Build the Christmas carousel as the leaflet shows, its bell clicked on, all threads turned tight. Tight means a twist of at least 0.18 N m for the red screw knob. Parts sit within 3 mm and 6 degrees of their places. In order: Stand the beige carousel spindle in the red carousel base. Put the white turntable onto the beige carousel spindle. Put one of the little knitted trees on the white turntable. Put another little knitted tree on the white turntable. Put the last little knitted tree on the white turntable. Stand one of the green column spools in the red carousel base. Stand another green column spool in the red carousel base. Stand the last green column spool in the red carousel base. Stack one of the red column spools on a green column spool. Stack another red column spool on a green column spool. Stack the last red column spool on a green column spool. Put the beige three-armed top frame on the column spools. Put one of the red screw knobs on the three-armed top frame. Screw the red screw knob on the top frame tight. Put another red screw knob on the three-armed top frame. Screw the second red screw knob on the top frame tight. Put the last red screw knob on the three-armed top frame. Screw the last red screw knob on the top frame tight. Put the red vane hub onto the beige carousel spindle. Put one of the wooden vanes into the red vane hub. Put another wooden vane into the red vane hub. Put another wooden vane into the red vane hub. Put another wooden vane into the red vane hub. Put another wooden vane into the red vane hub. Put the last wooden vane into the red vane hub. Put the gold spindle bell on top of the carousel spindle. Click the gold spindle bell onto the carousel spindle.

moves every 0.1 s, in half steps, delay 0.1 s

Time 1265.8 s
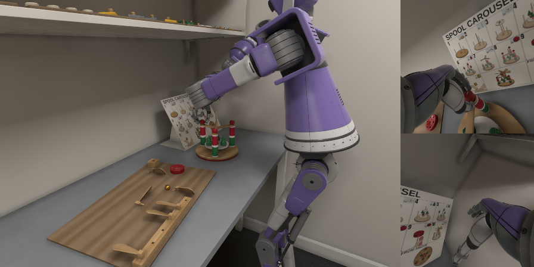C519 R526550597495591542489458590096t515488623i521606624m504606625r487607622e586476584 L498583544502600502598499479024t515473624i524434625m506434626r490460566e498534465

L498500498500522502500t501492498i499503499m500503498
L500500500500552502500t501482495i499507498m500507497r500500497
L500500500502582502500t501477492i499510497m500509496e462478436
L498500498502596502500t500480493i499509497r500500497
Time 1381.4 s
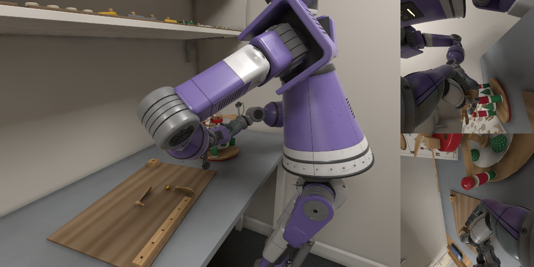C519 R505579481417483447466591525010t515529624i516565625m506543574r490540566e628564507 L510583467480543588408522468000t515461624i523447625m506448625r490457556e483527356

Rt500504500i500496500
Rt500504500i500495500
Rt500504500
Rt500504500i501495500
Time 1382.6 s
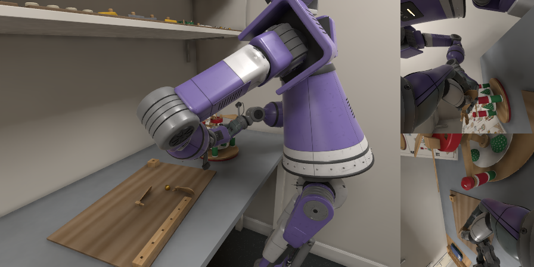C519 R505579481417483447466591525000t515535624i516557625m506543569r490540561e628564507 L510583467480543588408522468000t515461624i524447625m506448625r490457556e483527356

hold
Rm500500497r500501497
Lt500492497m499505498
Rm500500497r500501498 Lt500497499i500501499m500502499
Lt500501500i500499500m500499500
Rm500501498r500501498 Lt500501500
Lt500502500i500498500m500498500
Lt500502500i500497500m500498500
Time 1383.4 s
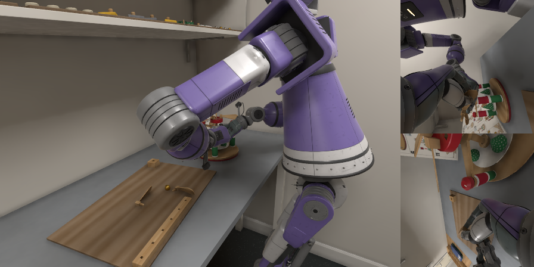C519 R505579481417483447466591525001t515535624i516557625m506544564r490542556e628564507 L510583467480543588408522468002t515462624i524446625m506446626r490457556e483527356

Lt500505500i500494500m500494500r500500501
Li500494500m500493500r500502505
Lr500503506
Lr500502507
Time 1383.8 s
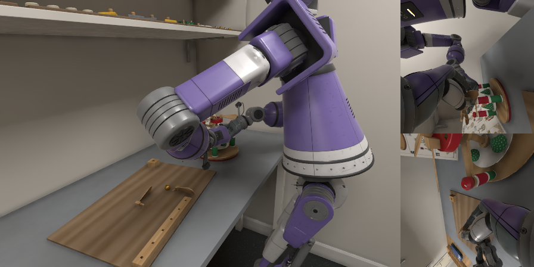C519 R505579481417483447466591525001t515535624i516557625m506545563r490542556e628564507 L510583467480543588408522468012t515467624i524440625m506440625r490458559e483527356

Li499499500r500501505
hold
L500498498r500500502
L503492486
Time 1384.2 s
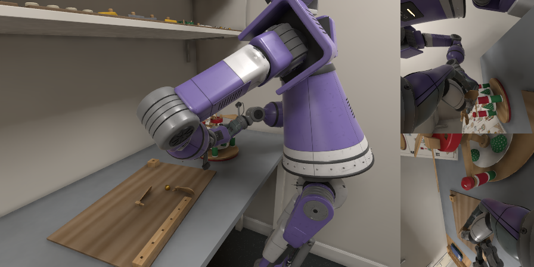C519 R505579481417483447466591525001t515535624i516557625m506545563r490542556e628564507 L510583467480543588408522468014t515468624i523439625m506439626r490460565e483527356

L508486469
Rt502511497r500501500 L510482461
L508482461
L504488476
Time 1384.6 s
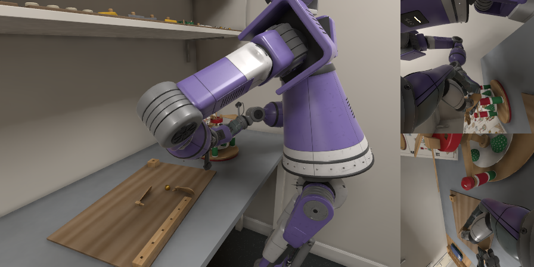C519 R505579481417483447466591525001t515535624i516557625m506545563r490543556e628564507 L512579461480543588408522468014t515468624i523438625m506439626r490460566e485522349

hold
hold
R499478510510490503500e495480540 L484488493501492490500t500501500i500499500m500499500e503486490
R499456520520482505500e489462575 L467478484501482482500
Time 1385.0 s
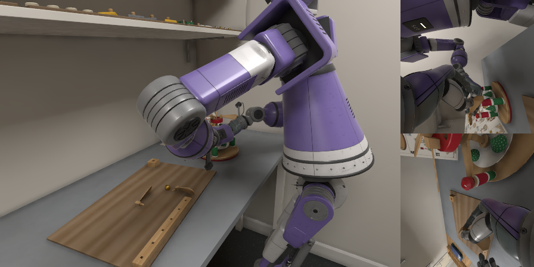C519 R505578482417483446465590525001t515535624i516557625m506545563r490543556e627563510 L512578458480543588408523468014t515468624i523438625m506438626r490460566e486521347

R500452528526478506500 L455484481503478478500
R502460530526476506500 L453500481502476474500
R500462534526476506500 L453506481502474474500
R500466532526476506500 L457510483502474474500
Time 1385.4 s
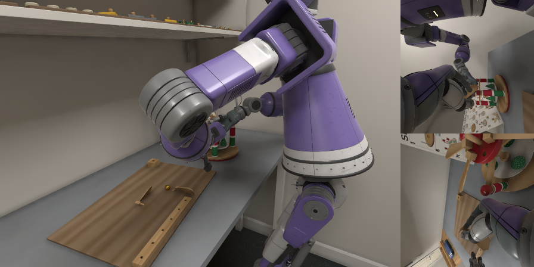C519 R505569487428492431456582536001t515535624i516557625m506545563r490543556e624550528 L502576454473546584421539453016t515469624i523438625m506438626r490460566e490519342

R500468532528474506500 L459512483502472474500
R500472532528474506500 L463510482502472474500
R500472530528476506500 L465510484502474474500
R500472528528476506500 L465512486502474474500
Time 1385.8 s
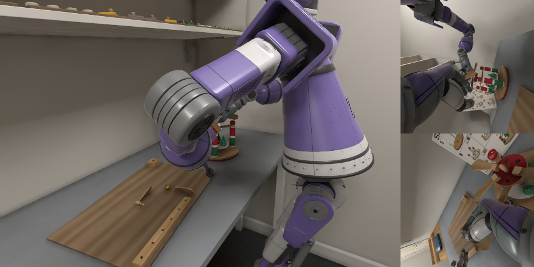C519 R506562494443505418445571543001t515535624i516557625m506545563r490543556e620537540 L493579450466551579442554440016t515469624i523438625m506438626r490460566e492519340

R500476528526476506500 L467512486500474474500
R500478528526476506500 L467512486500474474500
R500478528528474506500 L469512488502474474500
R500478526529474508500 L469514488502474474500
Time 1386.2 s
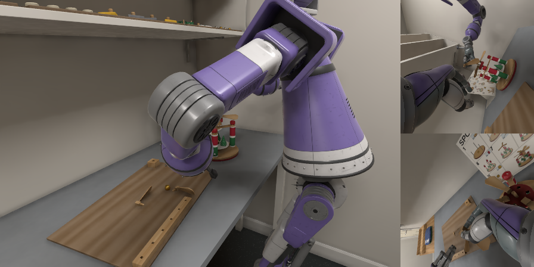C519 R506558500458520412433559546001t515535624i516557625m506545563r490543556e617530544 L485581447463558572467565431016t515469624i523438625m506438626r490460566e493520339

R500478526529476508500 L469514488500474474500
R500480526528476506500 L469512488502474474500
R500482528526476506500 L469512486502474474500
R500482528526476506500 L469514486500472474500
